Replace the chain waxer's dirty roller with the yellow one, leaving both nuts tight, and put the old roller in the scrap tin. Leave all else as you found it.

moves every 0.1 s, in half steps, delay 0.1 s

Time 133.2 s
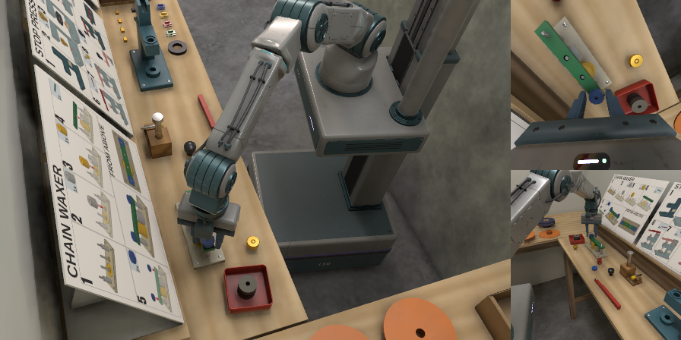C553 R498732377500600500600500499036e535649454

R500500500500392500500
R500500500500392500500
R502500501499392502500
R499500502499392502500
R500500500500390500500
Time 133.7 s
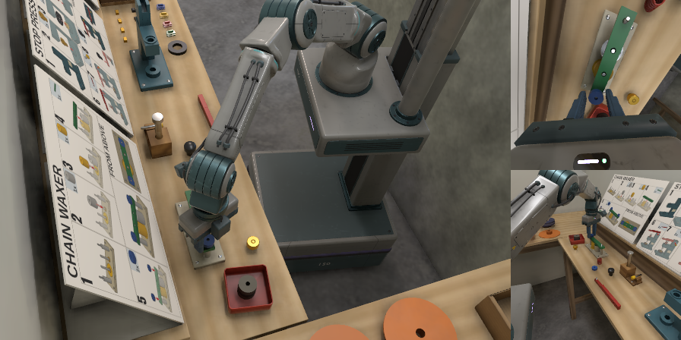C553 R499732377500600500565500576036e531651456

R500500500500390500500
R500500500500390500500
R501498502499392502500
R500500500499392502500
R500500500500392500500
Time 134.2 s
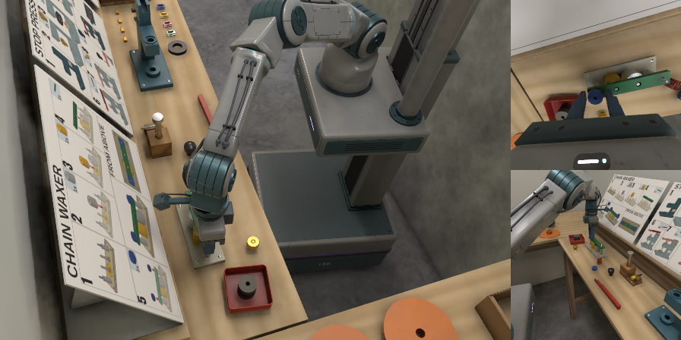C553 R499732377500600500463500593036e526654459

R500500500500392500500
R500500500500418500500
R500500500500460500500
hold
hold
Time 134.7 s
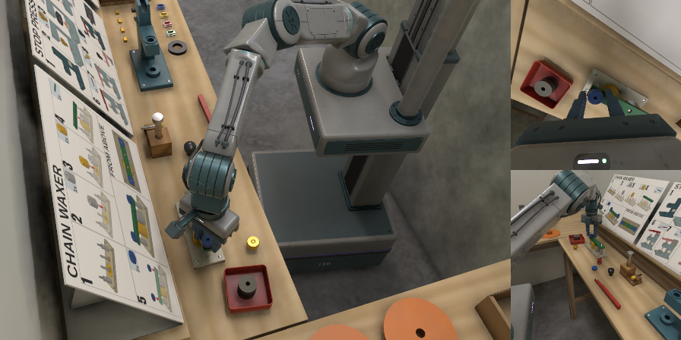C553 R499732377500600501419500559036e524656460

R502500501498500499464
hold
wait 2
R499498502500502500500
R499498502500530500500
R499498502500574500500
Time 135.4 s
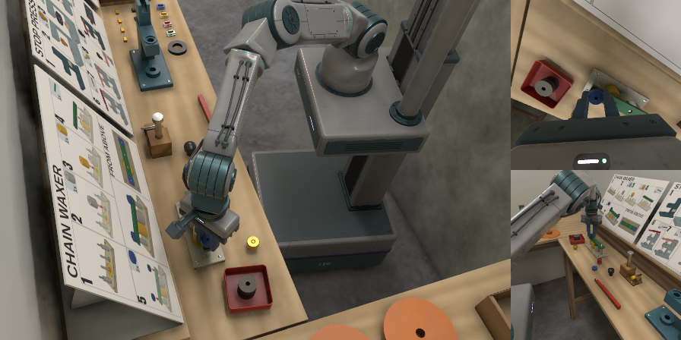C553 R499732377500600500420500560025e524656460

R499498502500604500500
R499498502501614498500
R499498502501614498500
R499498502501614498500
R499498502500614500500
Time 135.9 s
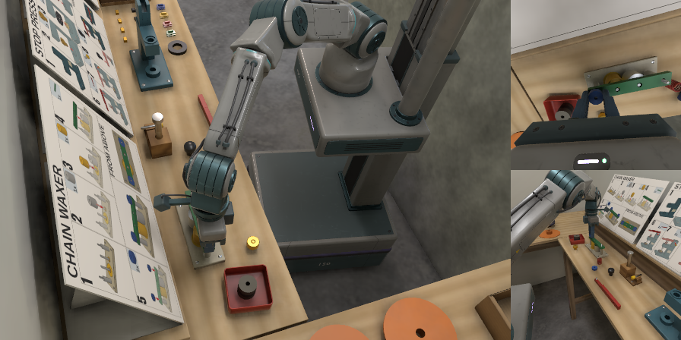C553 R499732377500600500491500600025e528653458

R500498500501616498500
R500498500501616498500
R500498500501614498500
R499498502501614498500
R499498502501616498500
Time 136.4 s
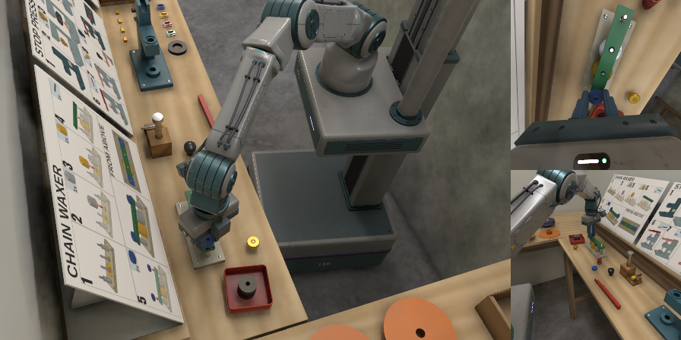C553 R499732377500600500581500559025e533650455

R499498502501616498500
R500498500501614498500
R500498500501614498500
R500498500501614498500
R499498502501616498500
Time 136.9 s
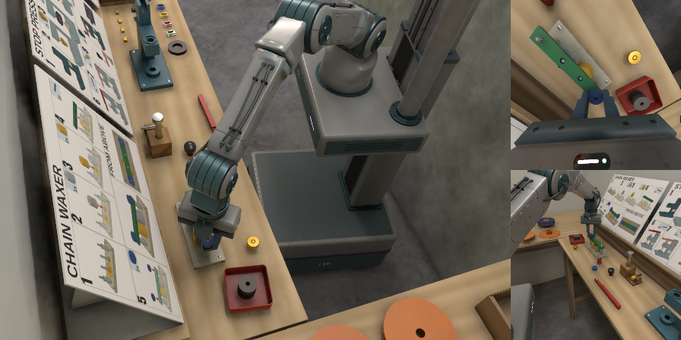C553 R499732377499600500588501452025e539648452

R499498502499616498500
R499498502499614498500
R499498502499614498500
R499498502499616498500
R498500501501616498500
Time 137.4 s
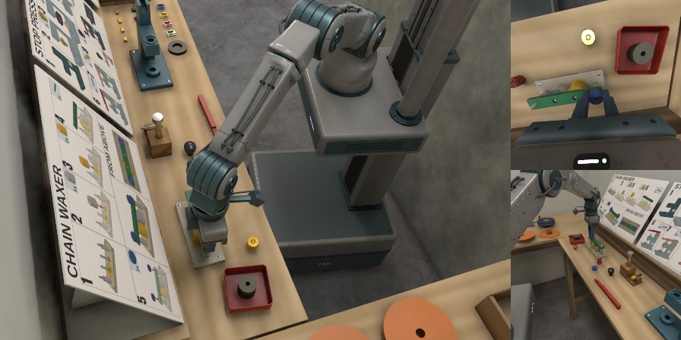C553 R499732377500600500503500400025e544648448

R499500502501614498500
R499500502501614498500
R499500502501614498500
R499500502501616498500
R499500502501614498500
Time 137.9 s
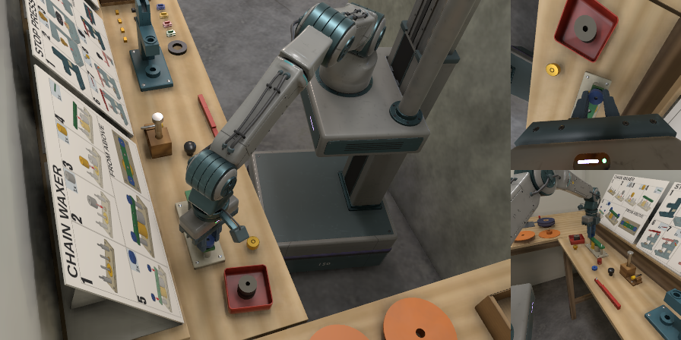C553 R498732377500600500416500446025e550649445

R499500502501610498500
R499500502501596498500
R499500502501576498500
R499500502501564498500
R499500502501560498500
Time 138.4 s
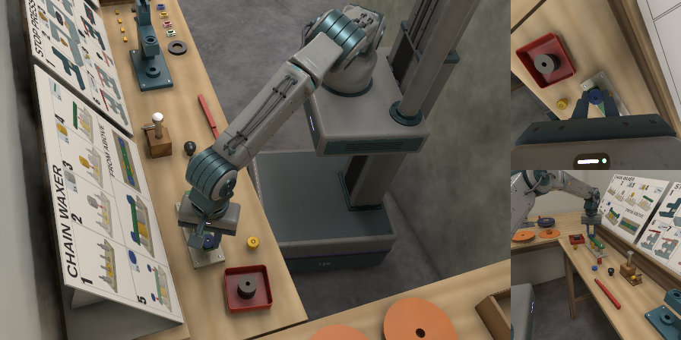C553 R498732377500600500403500525025e553650442

R499500502501556498500
R499500502500552500500
R499502504500546500500e533518475
R499502502500532500500e538524472
R499500502502518501500
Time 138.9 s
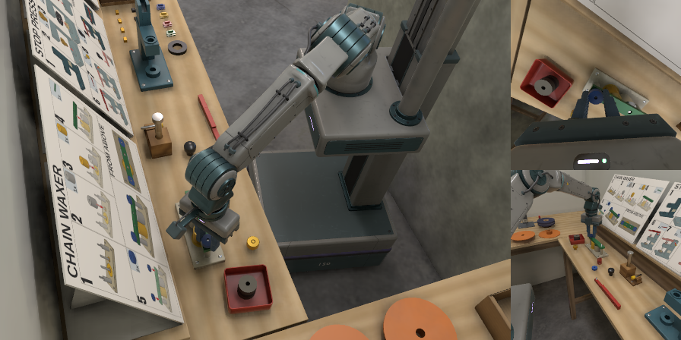C553 R498732378500600500422501562026e559653439

hold
hold
R499500502500504500515
hold
R500500500500502500500
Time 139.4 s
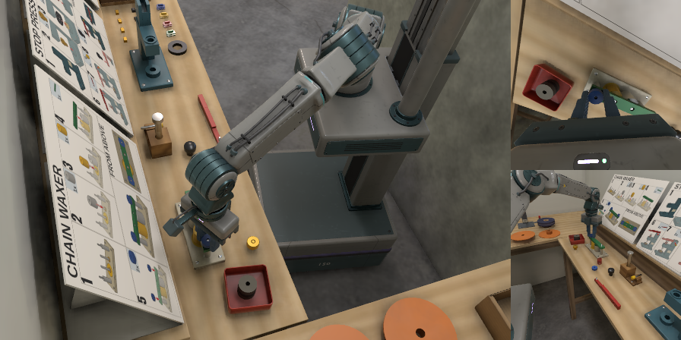C553 R498732378500600500425500566041e559653438

hold
hold
R500500500
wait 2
R500482500500488500500
R501466504500470500500
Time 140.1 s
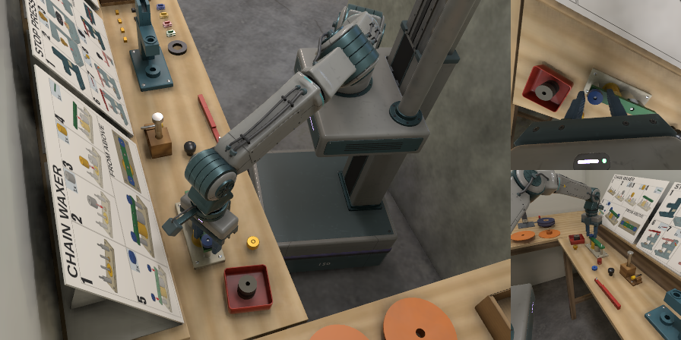C553 R498732378500600500425500566041e559653438

R500460521500444500500
R502468540500420500500
R503480551500402500500
R503492557499394502500
R501500557499390502500
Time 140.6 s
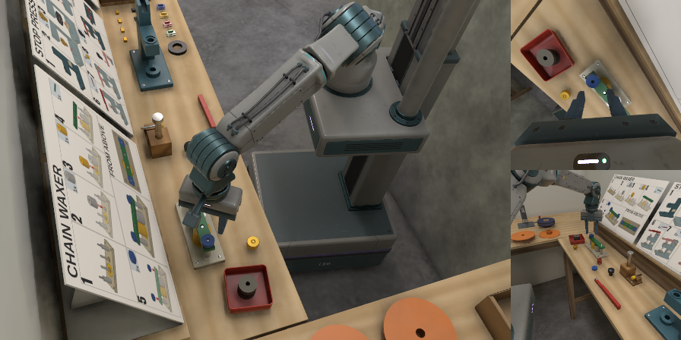C553 R499725384500600500401500517041e559644444

R505500554500390500500
R504498549500390500500
R502498547500390500500
R502498547500390500500
R502500547500390500500
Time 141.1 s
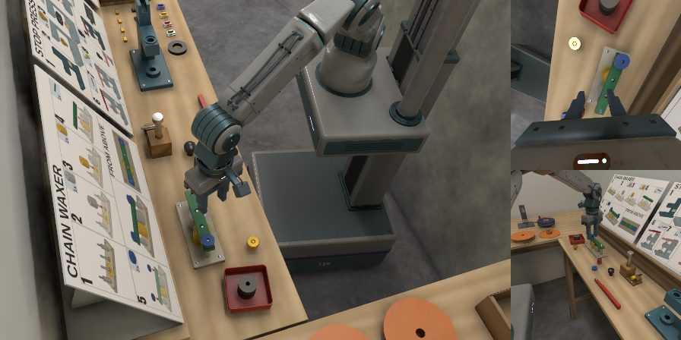C553 R499725398500600500432500427041e557632456

R502500547499390502500
R503502545499390502500e488474538
R503502545502390501500
R501502544502390501500
R501504544500390500500
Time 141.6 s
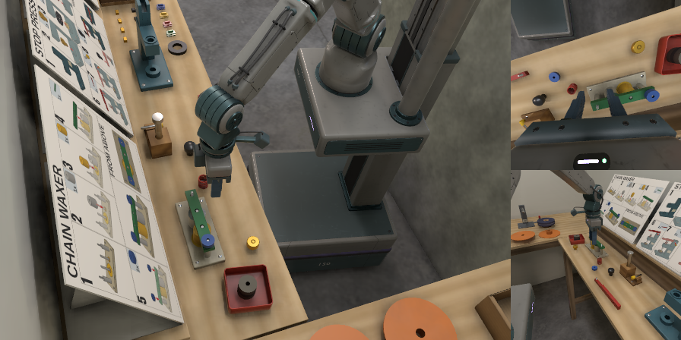C553 R500725410500600500524500403041e553624467

R503504545500390500500
R503508545499390502500
R502510547499392502500
R502512549502392501500
R502514547502390501500
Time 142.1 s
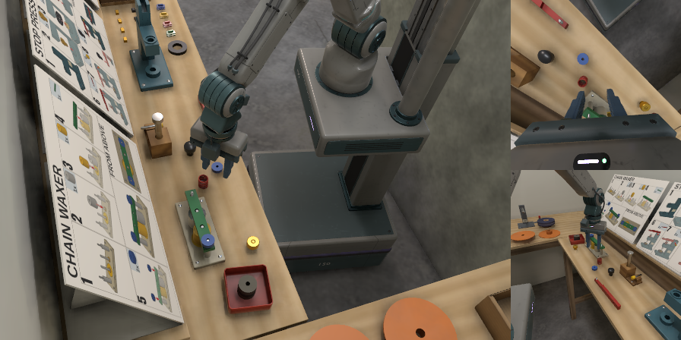C553 R501727423500600500597500476041e548619480

R502522547500390500500
R502528549500390500500
R501540544500394500500
R502548534500402500500
R502546521500426500500
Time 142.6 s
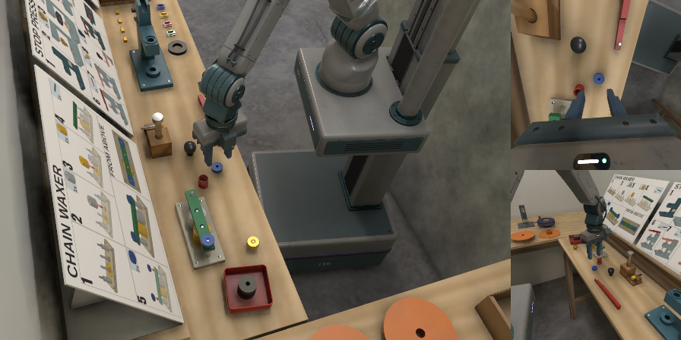C553 R502733433500600500580500560041e542618488

R501536511499452502500
R501520504499476502500
hold
hold
hold
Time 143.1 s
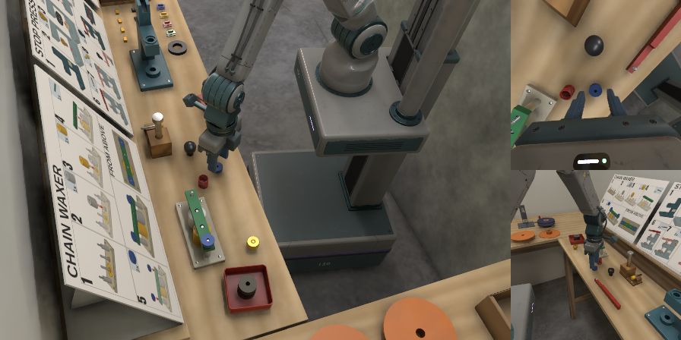C553 R502741436500600500550500586041e538621489

R498514499
R498530499
R500534500
R499526502
R499516502
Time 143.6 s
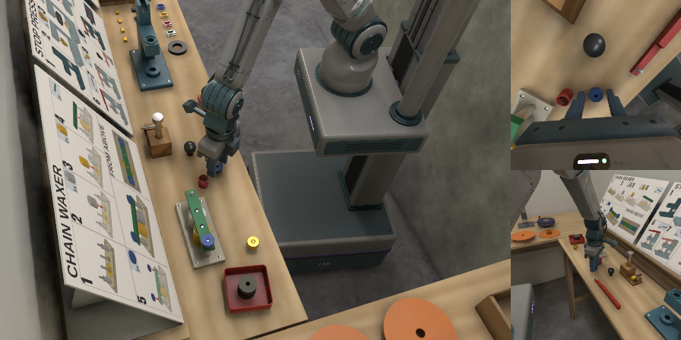C553 R502747436500600500551500586041e535624487

R500506500
hold
hold
R500500500500500500460
hold
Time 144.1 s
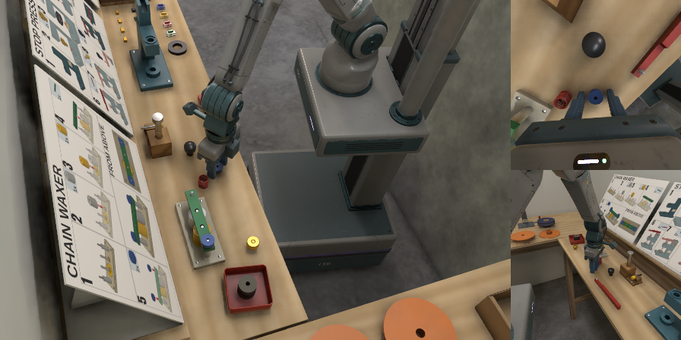C553 R502748436500600500551500586041e535624487

hold
hold
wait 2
R500480500500492500500
R500460500500482500500
R497440495500462500500
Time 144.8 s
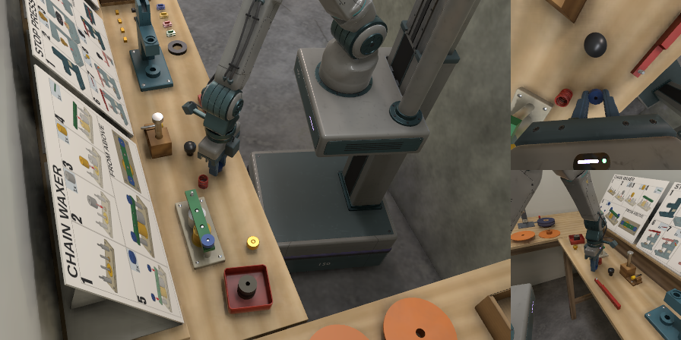C553 R502744436500600500545500589025e536622489

R493434488500440500500e511482524
R487434473500424500500
R484444462502414501500
R476456449502404501500
R473466437500398500500
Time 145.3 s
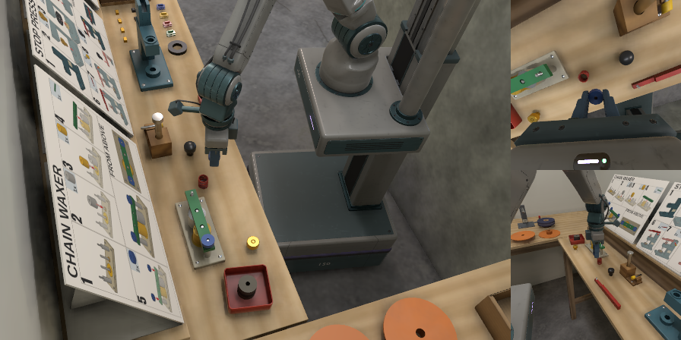C553 R498729428500600501478499598025e534622493

R469474430500396500500
R466484425500398500500
R466492425500410500500
R471502430498426499500e454562467
R481512452498452499500e458556481
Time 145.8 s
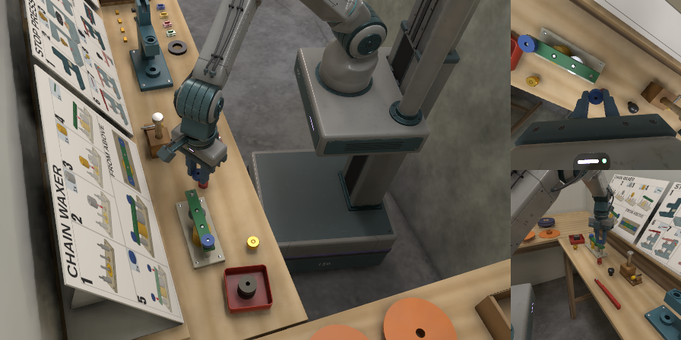C553 R490725410500600501413500549025e522635486

R488520478499476502500e464544495
R494514494499492502500
hold
hold
hold
R500506500
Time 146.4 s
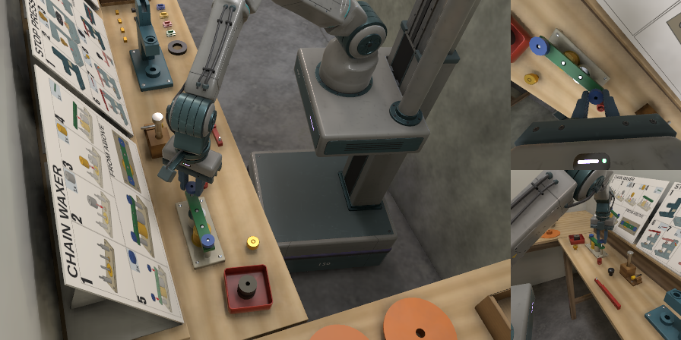C553 R489728406500600500408500539025e517641485

R502512499
R502516499
R500514500
R499512502
R500510500
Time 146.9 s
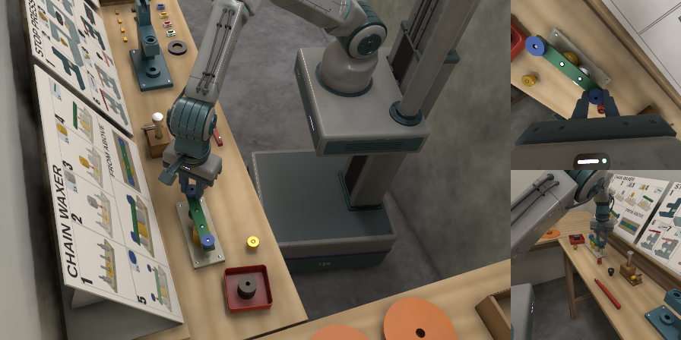C553 R489731406500600500408500539025e516642485

R500506500
hold
hold
R500504500500544500500
R500504500500590500500
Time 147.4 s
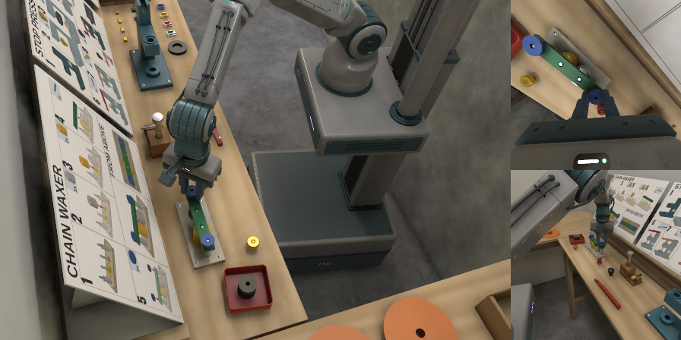C553 R489732406500600500413500549025e517642484

R500504500500614500500
R500504500500616500500
R500504500500618500500
R500504500500618500500
R500504500500616500500
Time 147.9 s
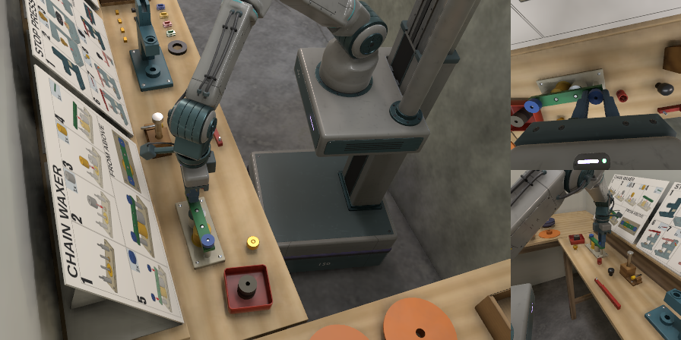C553 R489732406500600500486500599025e522638480

R500504500501616498500
R500504500499616498500
R499504502498616499500
R499502502500618500500
R499502502500618500500
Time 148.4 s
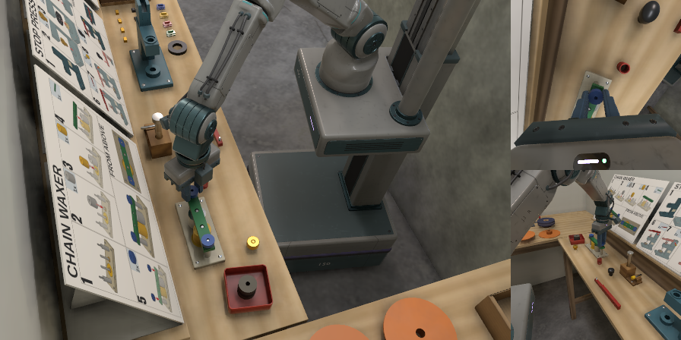C553 R489732406500600500578500563025e529635475

R499502502500616500500
R499502502499616498500
R499502502499616498500
R501502502501616498500
R501502502501616498500
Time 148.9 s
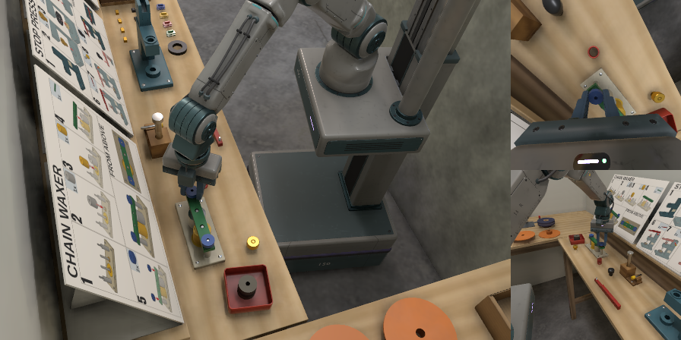C553 R488732406500600500589500455025e537633469

R501502502501616498500
R501502502501614498500
R501502502501614498500
R501504502499616498500
R502504501499616498500
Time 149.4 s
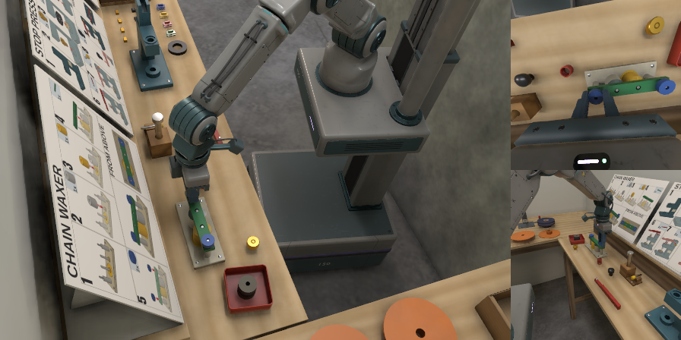C553 R488732407499600500506500400025e543632463

R502504501499616498500
R502504501499614498500
R502504501499614498500
R502504501499614498500
R501504502499616498500
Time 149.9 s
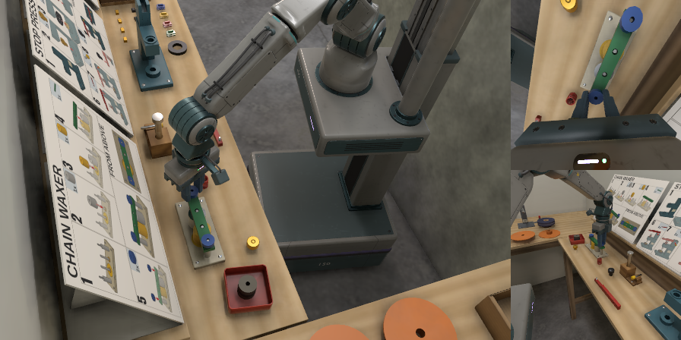C553 R488732407500600500424500435025e548633459

R501504502499616498500
R501504502501616498500
R501504502501614498500
R501504502501614498500
R501504502501608498500e523518472
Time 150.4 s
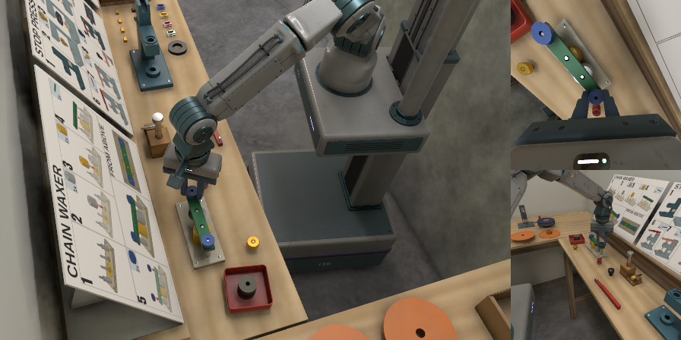C553 R488732407499600500405499532025e554635453

R501504502501570498500
R499504502501528498500
hold
hold
R499504502501498498511
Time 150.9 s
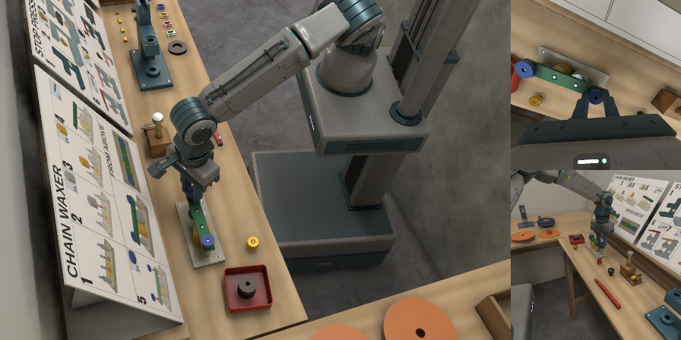C553 R488731407499600500427499568025e557638450

hold
R500502500501492498500
R502498501500454500500
R502498501500412500500
R500498500498388499500
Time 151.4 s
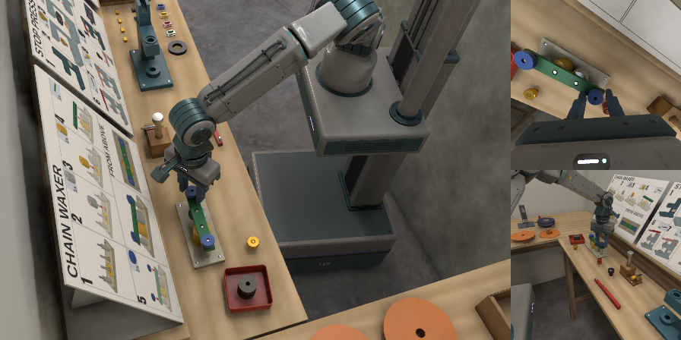C553 R488732407500600501409500542036e555637451

R500500500498384499500
R500500500499386502500
R500498500499386502500
R500498500499386502500
R498498499500384500500
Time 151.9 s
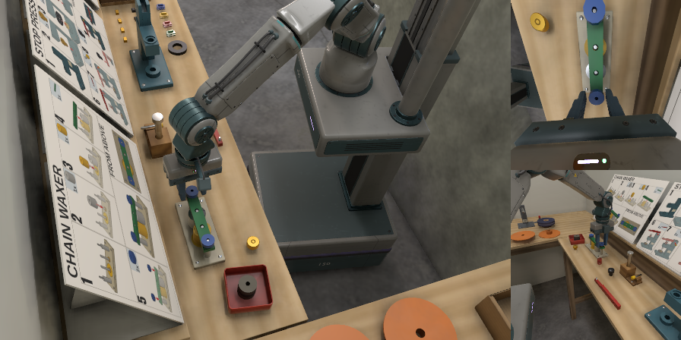C553 R488732407500600500418500443036e549634458

R500500500500384500500
R500500500500386500500
R501500502500386500500
R502498501500386500500
R500500500500386500500
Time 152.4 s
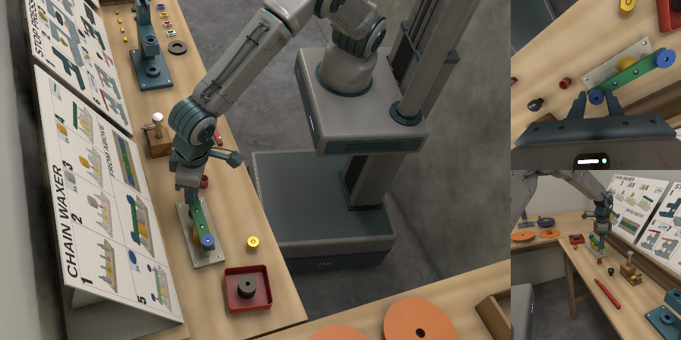C553 R489732407500600500507500400036e543633464

R500498500499386502500
R500500500499384502500
R500498500500384500500
R500500500500386500500
R499500502500386500500
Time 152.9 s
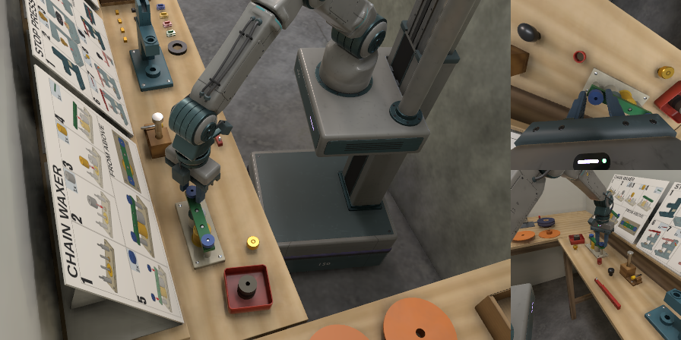C553 R489732407500600500584500446036e538633468

R499500502500386500500
R500500500500386500500
R500500500499384502500
R500500500499384502500
R500500500500386500500
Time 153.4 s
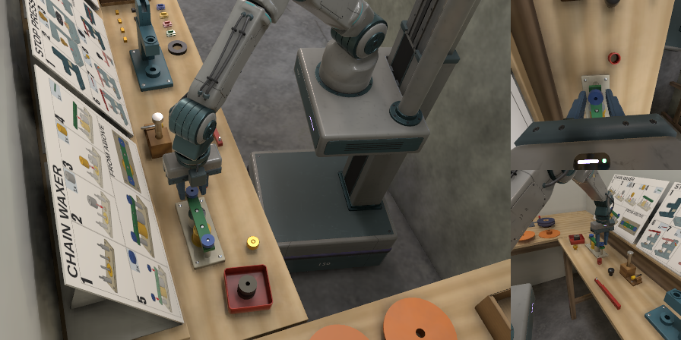C553 R489732407500600500589500545036e531634474

R500500500500386500500
R500500500500386500500
R500498500499386502500
R500498500499384502500
R501500502500384500500
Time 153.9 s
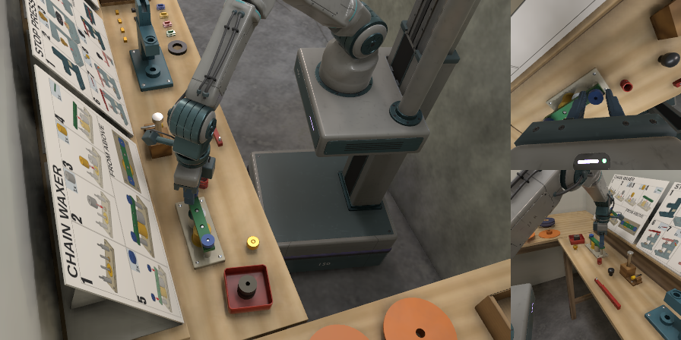C553 R489732406500600500507500600036e524637479

R499500502500386500500
R500500500500386500500
R500500500500386500500
R500500500500392500500
R500500500500430500500
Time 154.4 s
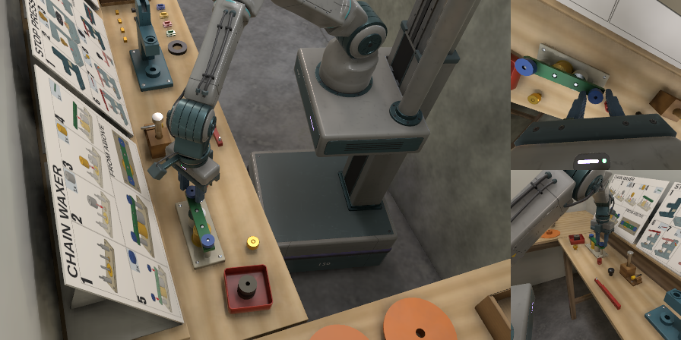C553 R489732406500600500413500550036e516643485

hold
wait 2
R499500502500500500464
hold
R500500500
hold
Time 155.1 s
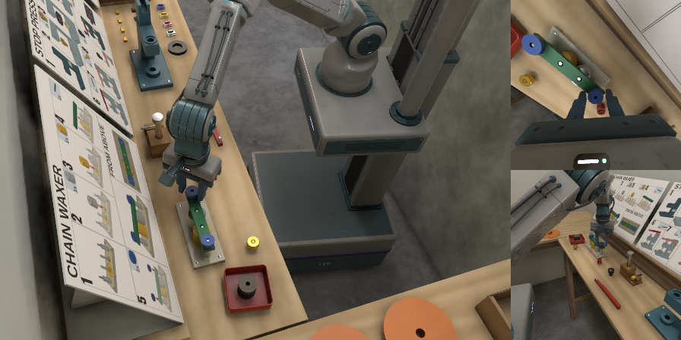C553 R489732407500600500408500539036e516643485

hold
hold
R499500502500508500500
R499500502500546500500
R500500500500588500500
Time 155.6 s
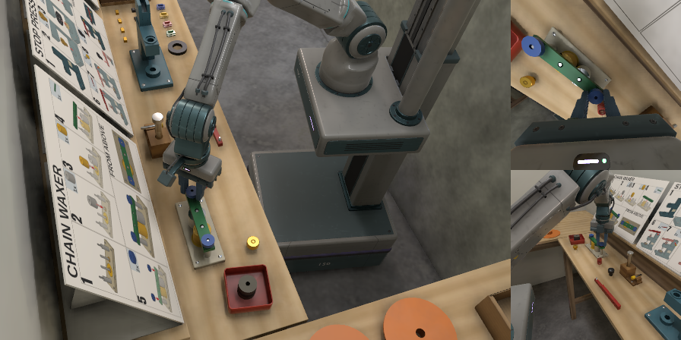C553 R489732406500600500413500550027e516642484

R500500500500610500500
R500500500500616500500
R499500502500616500500
R499500502500616500500
R499500502500614500500
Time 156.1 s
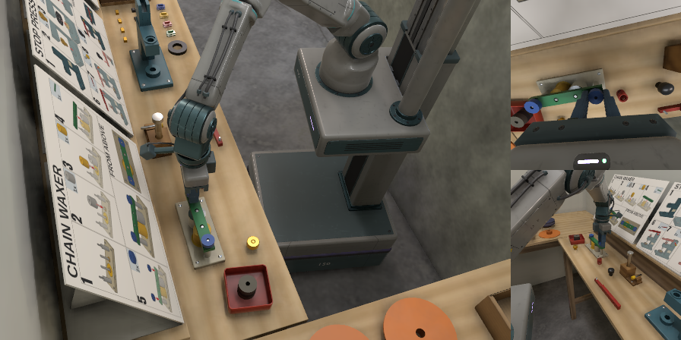C553 R489732406500600500497500600027e523638480

R499500502500614500500
R499500502500614500500
R499500502498616499500
R499500502498616499500
R499500502500616500500
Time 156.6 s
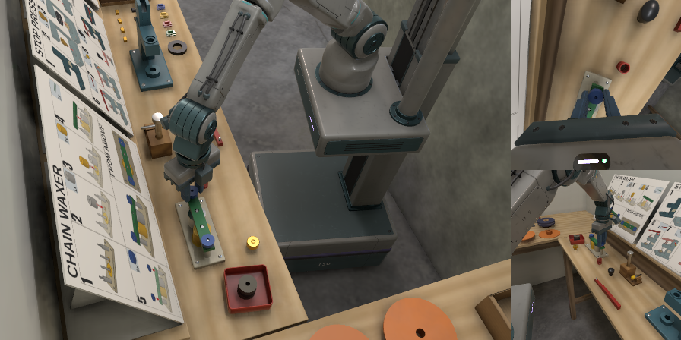C553 R489732406500600500585500553027e530634475

R499500502501614498500
R501500502501614498500
R501500502501614498500
R501500502501616498500
R501500502501616498500
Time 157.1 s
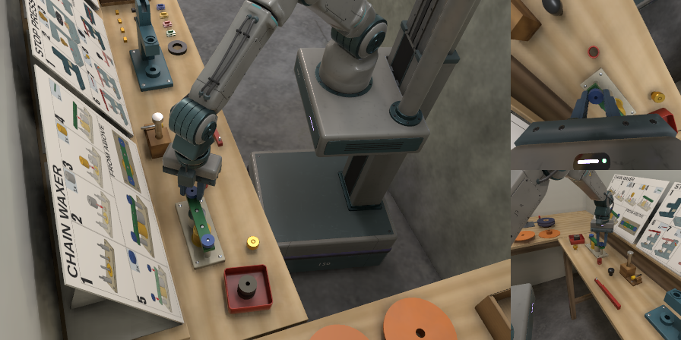C553 R488732406500600500593500464027e535633470

R501500502501614498500
R501500502501614498500
R501500502499616498500
R501500502499616498500
R501500502499614498500
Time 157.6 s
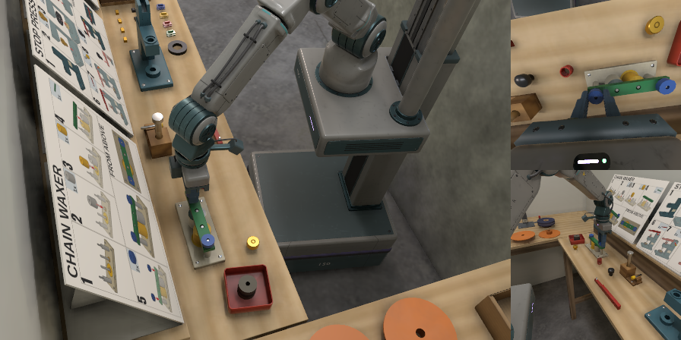C553 R488732407499600500516501401027e541632465

R501500502499614498500e528504475
R501500502499614498500
R501500502501614498500
R502500501501616498500
R502500501500616500500
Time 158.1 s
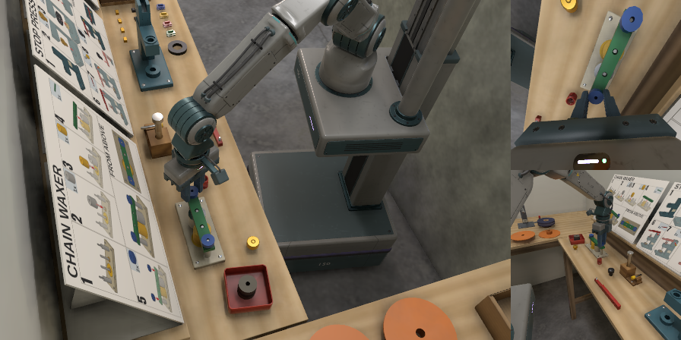C553 R488732407500600500417500444027e549634458

R502500501501614498500
R502500501501614498500
R501500502501614498500
R499502502501616498500
R499502502501608498500
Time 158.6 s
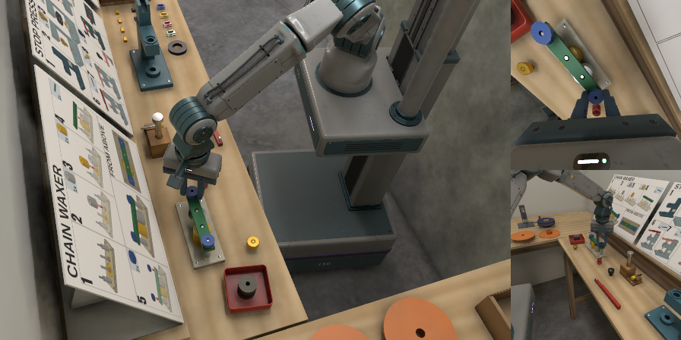C553 R488732407499600500405499532027e554636453

R499500502501568498500
R499500502501526498500
hold
hold
R500500500501500498510
hold
